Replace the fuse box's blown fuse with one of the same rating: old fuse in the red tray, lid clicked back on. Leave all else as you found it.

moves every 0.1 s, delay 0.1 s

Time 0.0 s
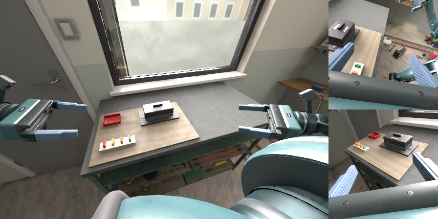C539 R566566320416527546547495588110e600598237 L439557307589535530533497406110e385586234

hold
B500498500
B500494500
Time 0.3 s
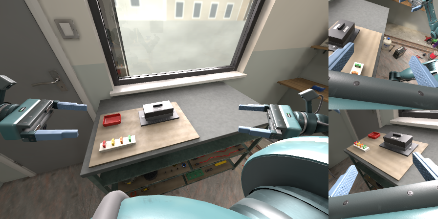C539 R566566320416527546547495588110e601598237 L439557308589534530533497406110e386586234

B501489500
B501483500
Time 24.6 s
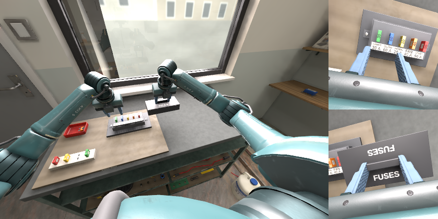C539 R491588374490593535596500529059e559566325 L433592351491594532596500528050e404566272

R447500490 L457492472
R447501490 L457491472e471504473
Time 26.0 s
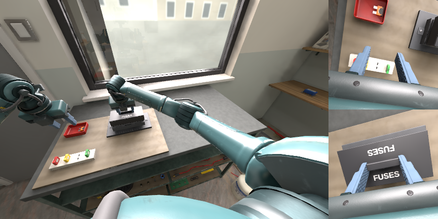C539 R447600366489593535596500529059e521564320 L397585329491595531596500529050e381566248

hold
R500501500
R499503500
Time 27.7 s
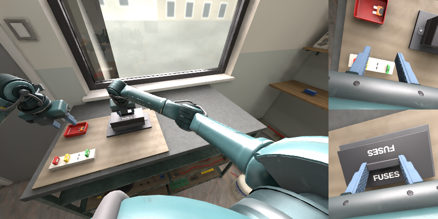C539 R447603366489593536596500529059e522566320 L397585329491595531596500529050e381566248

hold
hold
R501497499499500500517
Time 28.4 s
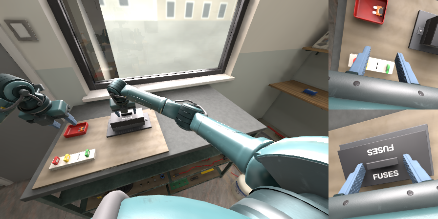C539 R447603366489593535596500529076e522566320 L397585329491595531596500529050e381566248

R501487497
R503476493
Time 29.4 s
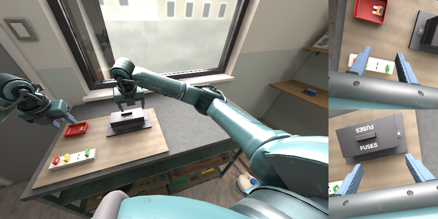C539 R463581351490594533596500529084e539554328 L397585329491595531596500529050e381566248

hold
hold
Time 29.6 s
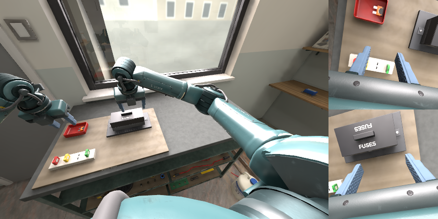C539 R463581351490594532596500529084e539554328 L397585329491595531596500529050e381566248

hold
hold
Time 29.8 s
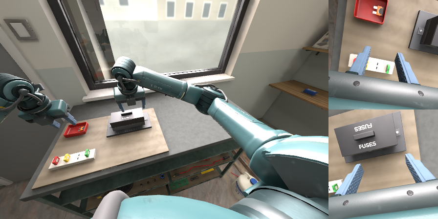C539 R463581351490594532596500529084e539554328 L397585329491595531596500529050e381566248

hold
hold
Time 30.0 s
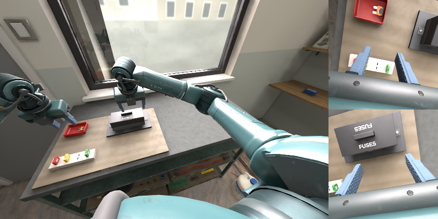C539 R463581351490594532596500529084e539554328 L397585329491595531596500529050e381566248

hold
hold
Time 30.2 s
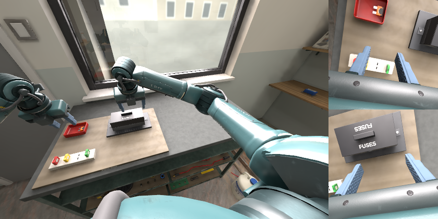C539 R463581351490594532596500529084e539554328 L397585329491595531596500529050e381566248

hold
hold
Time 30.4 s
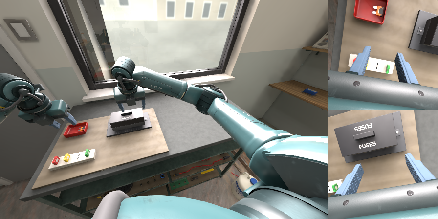C539 R463581351490594532596500529084e539554328 L397585329491595531596500529050e381566248

done
